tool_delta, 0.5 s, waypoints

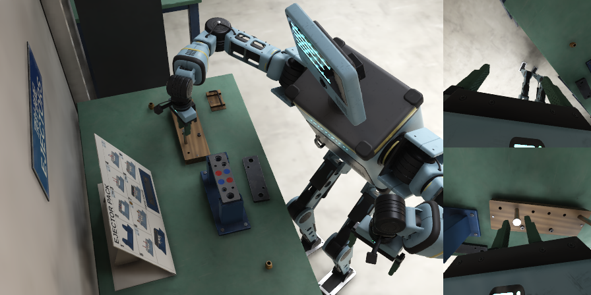R -154 1398 1242, 0 100 0, -57 0 83, 31. L 373 1232 642, 1 100 0, -74 0 67, 110. Base. Camera 1510, -1 77 64, 100 1 0

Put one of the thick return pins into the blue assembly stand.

R500500493500500499469 L500500500501500500500 B499500500
